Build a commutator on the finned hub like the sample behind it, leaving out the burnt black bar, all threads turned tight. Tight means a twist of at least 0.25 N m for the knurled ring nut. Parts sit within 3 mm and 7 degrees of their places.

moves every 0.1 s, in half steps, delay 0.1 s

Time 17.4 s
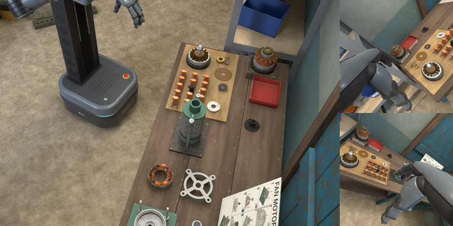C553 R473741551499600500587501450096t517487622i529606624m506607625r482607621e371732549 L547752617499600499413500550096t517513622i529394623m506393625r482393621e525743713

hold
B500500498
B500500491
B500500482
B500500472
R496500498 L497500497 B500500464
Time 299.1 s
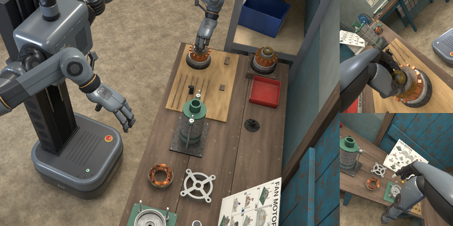C553 R471741428499600500592500460096t517487622i529606623m506607625r482607621e369731415 L555806584500600499542501591034t517478623i526428625m506429624r486457556e486734629

L499500498503554500500t501485497i499508498
L499500498502532499500
Li500507498
hold
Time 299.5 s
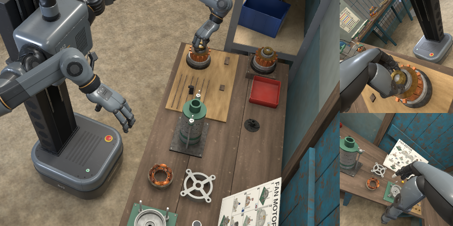C553 R471741428499600500592501460096t517487622i529606623m506607625r482607621e369732415 L555806584500600499571501571033t517479624i526429625m506429624r486457556e493737621

hold
L500498500503492500500t501489498i500505499m500503499
L498496501503480500500t500497500i500501500m500501500
L498496501502456499500t500501500i500499500m500499500
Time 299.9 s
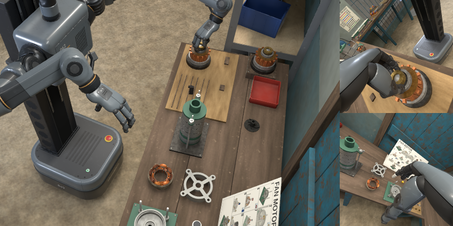C553 R471741428499600500592501460096t517487622i529606623m506607625r482607621e369732415 L555806584500600500568501573034t516479624i526429624m506429624r486457556e493737621

L498496501502434499500t500502500i500499500m500499500e461478547
L498498501499412498500t501502500i500498500m500498500
L500500503499398498500t501502500i500497500m500497500
L500500503500394500500t501505500i501494500m500494500r500501502
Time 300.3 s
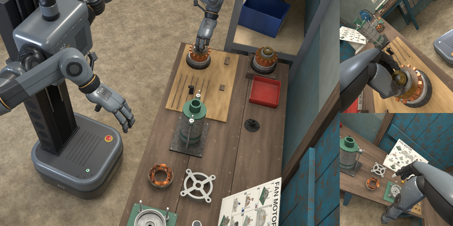C553 R471741428499600500592501460096t517487622i529606623m506607625r482607621e369731415 L555806584500600500521500598038t516481624i526427625m506427624r486457556e485733630

L500500503500396500500t500504500r500502506
L500500500500408497500r500503506
L500498500500422497500r500502507
L500498500499430498500m500499500r500501505
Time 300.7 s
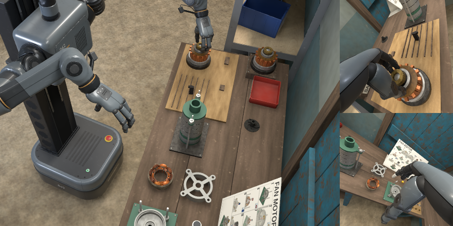C553 R471741428499600500592501460096t517487622i529606623m506607625r482607621e369731415 L555806584499600501451499587047t517485624i526421625m506422624r487459562e471730641

L500500500499432498500r500500504
L500500500500434497500
L499500498500434497500
L500500497499430498500
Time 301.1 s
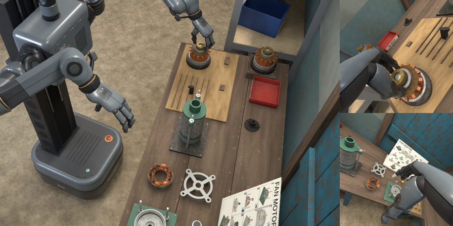C553 R471741428499600500592501460096t517487622i529606623m506607625r482607621e369731415 L555806585499600501418499557048t517486624i526421625m506421624r487460566e464729645

L502500499499420498500
L502500499500412500500
L502500499502404499500
L500500500502396499500e559506465
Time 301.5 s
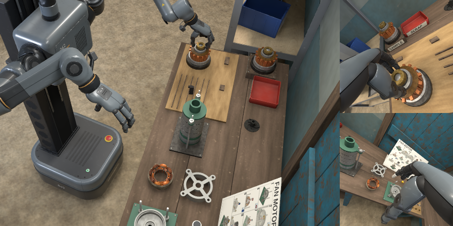C553 R471741428499600500592501460096t517487622i529606623m506607625r482607621e369731415 L555806584499600500400499494048t517486624i526421625m506421624r487460566e466730644

L500500500502390499500
L502498499502390499500
L499502498501390502500e576504432
L500500497501390502500
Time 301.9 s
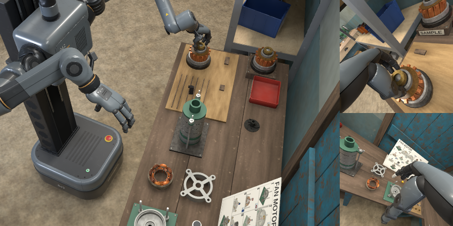C553 R471741428499600500592501460096t517487622i529606623m506607625r482607621e369731415 L555806584500600499435500424048t517486624i526421625m506421624r487460566e480732635

L500498497503398500500
L497500497501412502500
L499500498501434502500
L500500500501454502500
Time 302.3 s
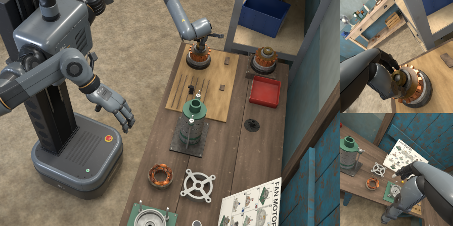C553 R471741428499600500592501460096t517487622i529606623m506607625r482607621e369731415 L555806584500600500494500400048t517486624i526421625m506421624r487460566e492734622

L499498498500476500500
hold
hold
L500500500
Lt500497500i500502500m500502500
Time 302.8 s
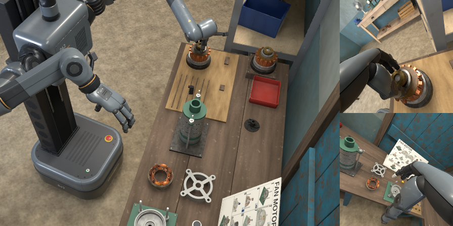C553 R471741428499600500592501460096t517487622i529606623m506607625r482607621e369731415 L555806584500600500516500401048t517486624i526421625m506421624r487460566e495735618

Lt500492500i499508500m500508500
L498500501500504500500t500495500i499505500m500505500
L498500501500508500500t500495499i500502500m500502500r500500499
L498500501500514500500t501490498i500503499m500503499r500500497
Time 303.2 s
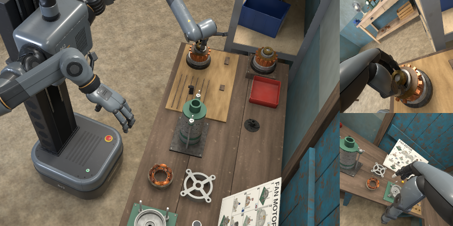C553 R471741428499600500592501460096t517487622i529606623m506607625r482607621e369731415 L555806584500600500515500401038t517481624i526427625m506427624r487460566e494735618

L498500501500532500500t501485497i500506499m500505499e487488516
L500500503500552500500r500500497
L498498504498578501500t500486497i499507499m500505499r500500497
L499498506498600501500
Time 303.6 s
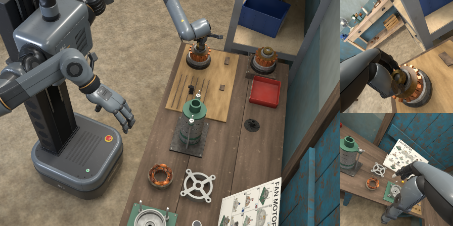C553 R471741427499600500592501460096t517487622i529606623m506607625r482607621e369731415 L555806583500600500484500401034t517478623i526427624m506428624r487460563e492733622

L501498504500610500500i499508499r500500497
L500498503500612500500r500500497
L500498503500612500500t501486497
L500498503497612500500r500499497
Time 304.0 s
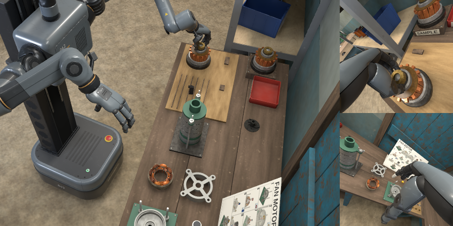C553 R471741428499600500592501460096t517487622i529606623m506607625r482607621e369731415 L555806584499600501417500443033t517478623i526428625m506429624r487460559e479732636

L500498503497608500500
L501498502498604501500
L501498502500594500500
L500498500499580498500t500486497m500505498r500498499
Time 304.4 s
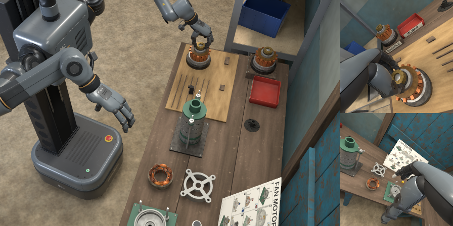C553 R471741428499600500592501460096t517487622i529606623m506607625r482607621e369731415 L555806584499600501402499518033t518478623i526427625m506429624r487459557e465730645

L500498500498570501500
L501498502498566501500
L500500500500566500500
L500500500500566500500
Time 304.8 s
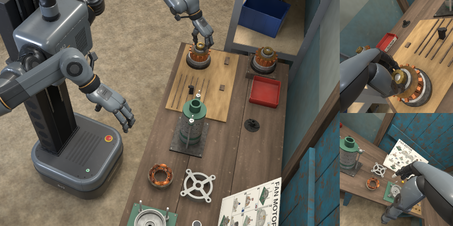C553 R471741428499600500592501460096t517487622i529606623m506607625r482607621e369731415 L555806584500600500424500565033t518477623i526427625m506428624r486457556e464729645

L500500500501568502500
L499500498501576502500e549500471
L499500498501586502500
L497498497500596500500
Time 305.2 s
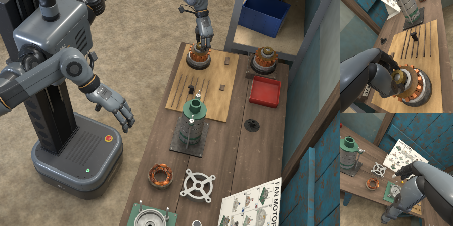C553 R471741428499600500592500460096t517487622i529606623m506607625r482607621e369731415 L555806584500600500460500592033t517477623i526427625m506428624r486457556e471730641

L497498497500604500500
L497498497501604502500e574520433
L496498498501596502500
L496498498503578500500
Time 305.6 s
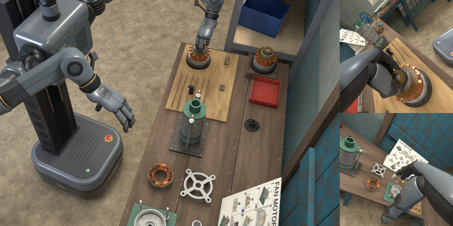C553 R471741428499600500592501460096t517487622i529606623m506607625r482607621e369731415 L555806584500600499533501594033t517477623i526428625m506428624r486457556e486733630

L496498498503556500500
L496498498502534499500
L497498500502514499500
hold
